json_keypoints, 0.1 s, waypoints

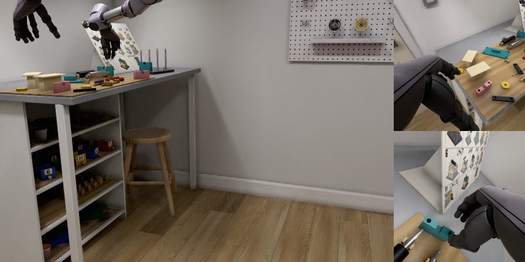R 368 -449 902, 0 0 -100, 21 -98 0, 34, tips 15 22 124, 23 71 125, 5 71 125, -11 40 66, -27 38 60. L 160 199 1003, -11 -40 -91, -98 21 3, 96, tips 15 12 123, 26 -105 124, 5 -106 125, -16 -106 122, -40 -102 103. Base. Camera -730 1177 998, 35 -90 -24, -93 -36 -1
{"right": {"points": [367.4, -448.8, 1021.7, 362.0, -422.4, 901.7, 373.5, -475.4, 901.8], "thumb": [15.4, 21.8, 124.4], "index": [22.6, 71.0, 124.9], "middle": [5.0, 71.1, 125.1], "ring": [-11.3, 40.2, 65.8], "little": [-27.1, 37.8, 59.5]}, "left": {"points": [173.3, 247.5, 1111.9, 103.1, 211.4, 1004.6, 216.4, 186.6, 1001.4], "thumb": [15.0, 12.0, 123.1], "index": [25.9, -105.4, 124.4], "middle": [5.0, -106.2, 125.3], "ring": [-16.1, -106.3, 121.7], "little": [-39.7, -102.0, 103.2]}, "base": [0.0, 0.0, 0.000]}

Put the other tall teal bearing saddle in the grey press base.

{"right": {"points": [368.7, -447.9, 1014.6, 363.0, -421.4, 894.5, 375.1, -475.0, 894.7], "thumb": [15.5, 21.4, 124.4], "ring": [-11.5, 40.2, 65.1], "little": [-27.4, 37.8, 59.6]}, "left": {"points": [173.4, 248.3, 1111.8, 103.1, 212.2, 1004.6, 216.4, 187.4, 1001.4]}, "base": [-0.1, -0.1, 0.000]}
